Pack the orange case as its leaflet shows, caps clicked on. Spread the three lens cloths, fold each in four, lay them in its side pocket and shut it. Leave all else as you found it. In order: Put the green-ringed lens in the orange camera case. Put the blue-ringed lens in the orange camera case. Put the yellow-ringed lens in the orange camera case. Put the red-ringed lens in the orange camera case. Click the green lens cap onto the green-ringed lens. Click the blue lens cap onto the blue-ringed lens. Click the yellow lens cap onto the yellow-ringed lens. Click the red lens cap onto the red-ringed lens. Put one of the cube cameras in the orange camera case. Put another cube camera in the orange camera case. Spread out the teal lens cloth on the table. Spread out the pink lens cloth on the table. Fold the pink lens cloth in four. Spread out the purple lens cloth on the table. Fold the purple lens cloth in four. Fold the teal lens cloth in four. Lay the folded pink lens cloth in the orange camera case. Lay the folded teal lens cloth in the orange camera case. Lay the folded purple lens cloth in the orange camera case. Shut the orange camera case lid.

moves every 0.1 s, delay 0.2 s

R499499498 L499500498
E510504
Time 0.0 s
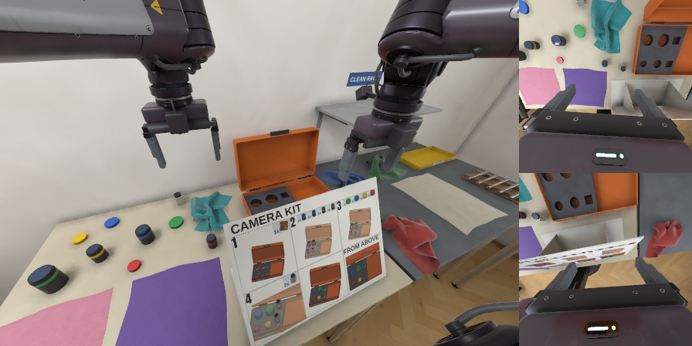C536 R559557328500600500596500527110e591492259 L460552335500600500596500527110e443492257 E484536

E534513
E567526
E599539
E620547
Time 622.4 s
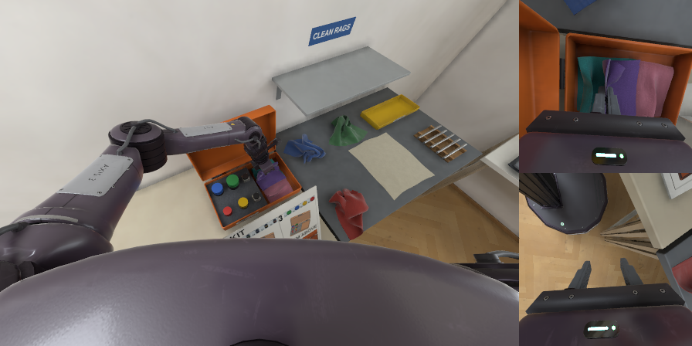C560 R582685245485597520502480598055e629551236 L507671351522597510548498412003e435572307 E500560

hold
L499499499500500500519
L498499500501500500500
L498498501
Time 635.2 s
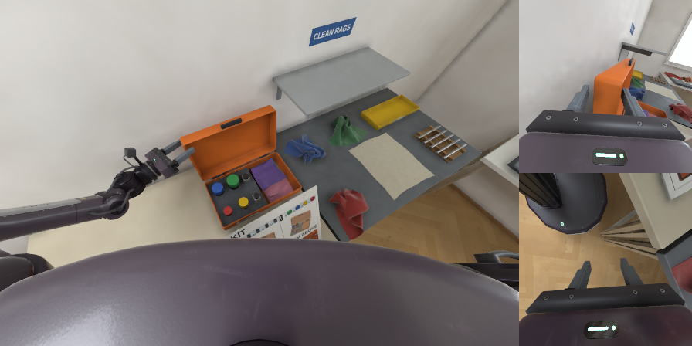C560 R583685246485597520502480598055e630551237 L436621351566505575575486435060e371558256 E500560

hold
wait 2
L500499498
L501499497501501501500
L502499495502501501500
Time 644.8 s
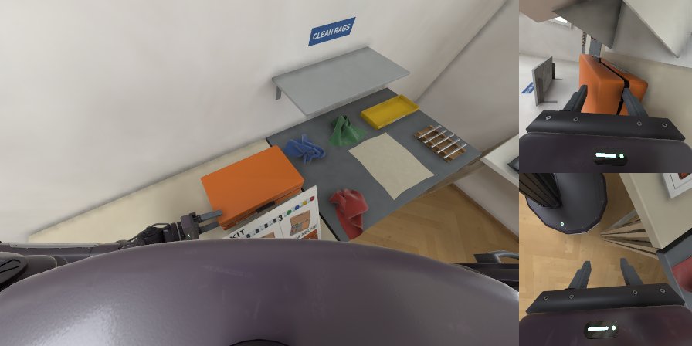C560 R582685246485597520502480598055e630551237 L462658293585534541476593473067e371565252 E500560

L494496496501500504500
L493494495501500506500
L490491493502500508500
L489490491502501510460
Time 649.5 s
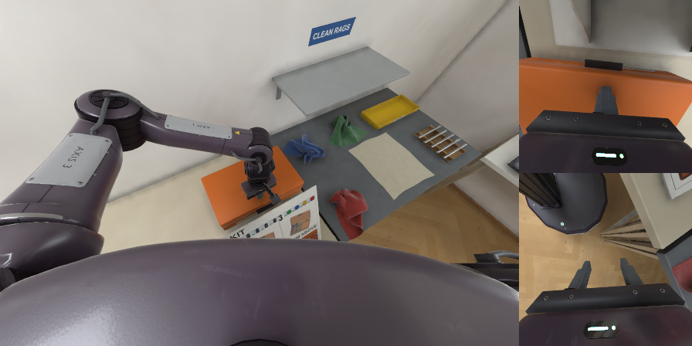C560 R582685246485597520502480598055e629551237 L498656314501600500413501451000e431557311 E500560

L499510500
L499511500
hold
hold
hold
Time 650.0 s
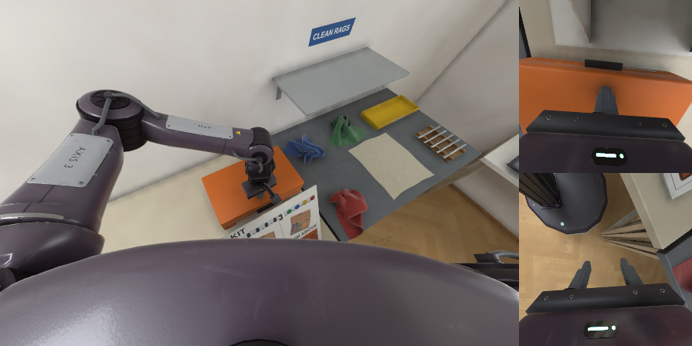C560 R582685246485597521502480598055e630551238 L499656314501600500413501451000e431557312 E500560

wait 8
L499507500
L499502500
L497493501
L495482501
L490472499501500499500
L484469498502500498540
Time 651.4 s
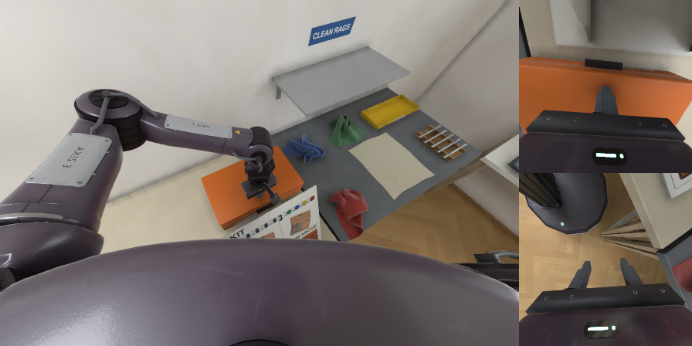C560 R582685246485597520502480598055e629551236 L497654314501600500413500451000e429555311 E500560

L476474497503500496540
L469479497503500494540
L465483497503500493540
L464484496504500493540
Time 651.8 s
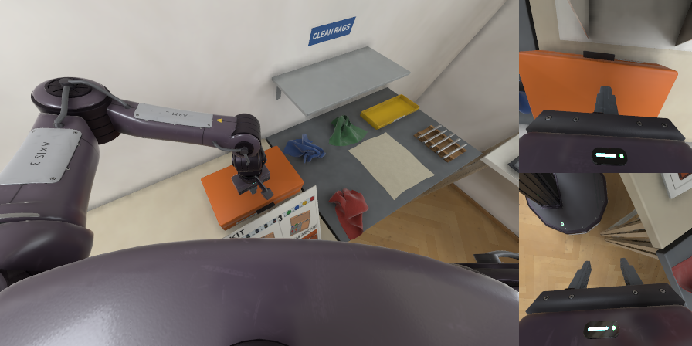C560 R582685246485597520502480598055e629551237 L489642314505600504413506451006e413549307 E500560

L464485496504501493540e449492468
L464486494503501493540e451493462
L463489492502500495540e457495459
L462493490501500498539
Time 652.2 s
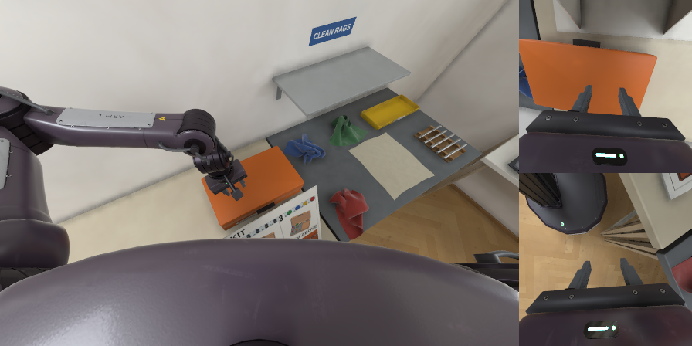C560 R582685246485597520502480598055e630551236 L474635312516598509414519453063e390545292 E500560

L462496489
L461497488500500500500
L460498487
L460499486
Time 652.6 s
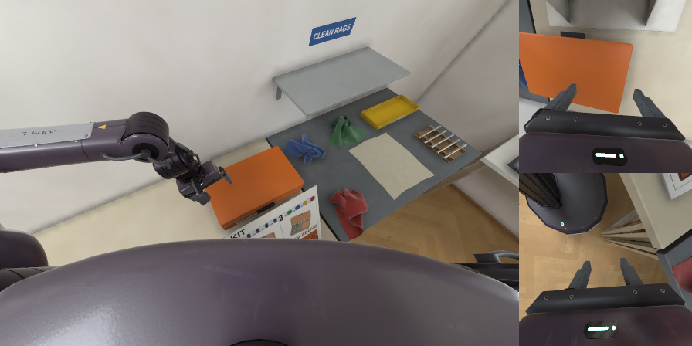C560 R582685246485597520502480598055e630551237 L458632308520598511414522453110e376545273 E500560

L461499486
L461498487
L461498487
L462498487
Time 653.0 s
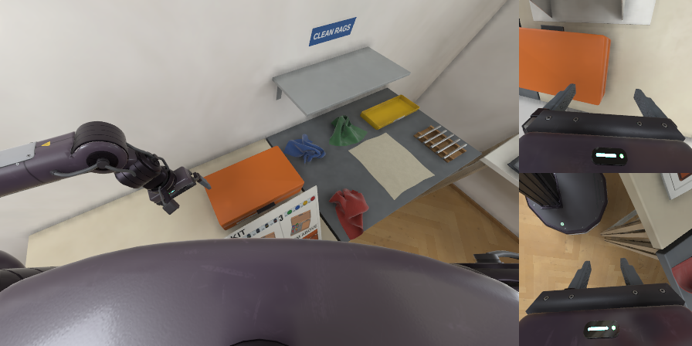C560 R583685246485597520502480598055e630551237 L440631303520597511415522453110e368547250 E500560

L468498489
L475499491
L483500495
L490499497
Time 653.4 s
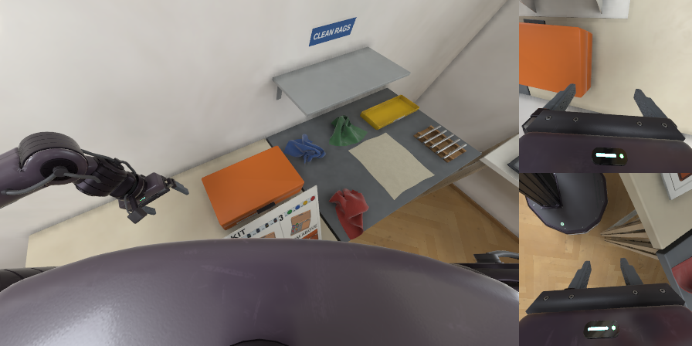C560 R583685246485597520502480598055e630551237 L425630298520597511415522453110e368548233 E500560

L496499498
hold
hold
hold
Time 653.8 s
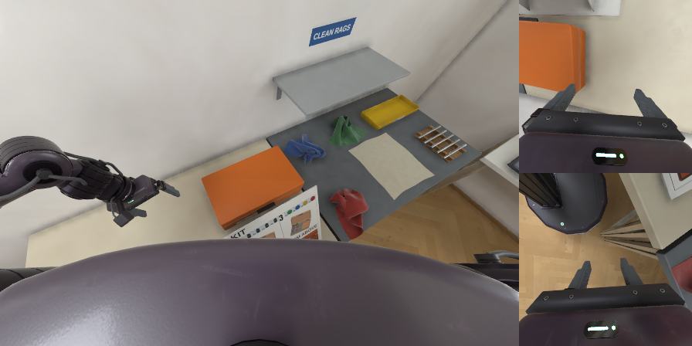C560 R583685246485597520502480598055e630551237 L421630297519598510415522453110e368548230 E500560

hold
hold
L501500499
hold
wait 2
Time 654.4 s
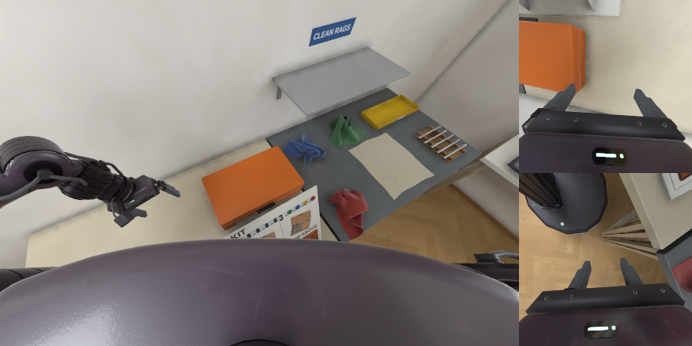C560 R583685246485597520502480598055e630551237 L421630297519598510415522453110e368548230 E500560

hold
hold
hold
hold
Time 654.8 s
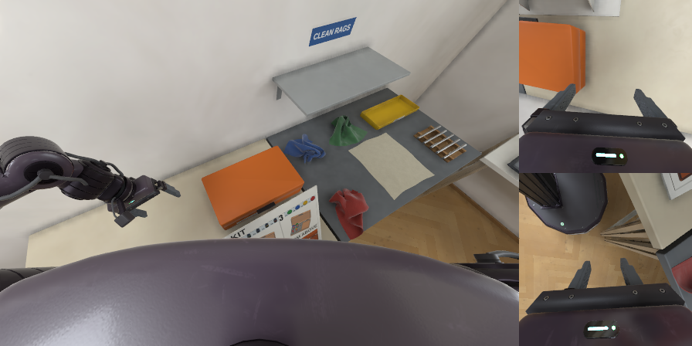C560 R583685246485597520502480598055e630551237 L421630297519598510415522453110e368548230 E500560

hold
hold
hold
hold
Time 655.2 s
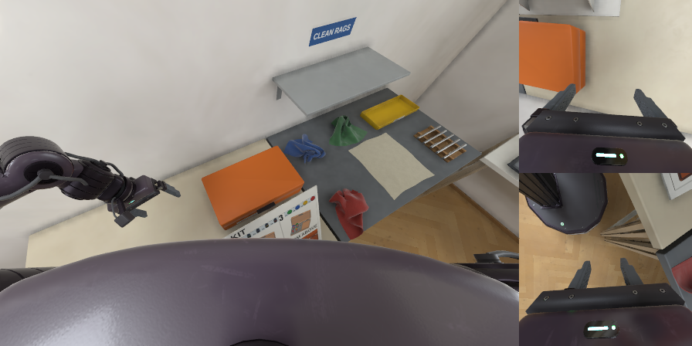C560 R583685246485597520502480598055e630551237 L421630297519598510415522453110e368548230 E500560

done
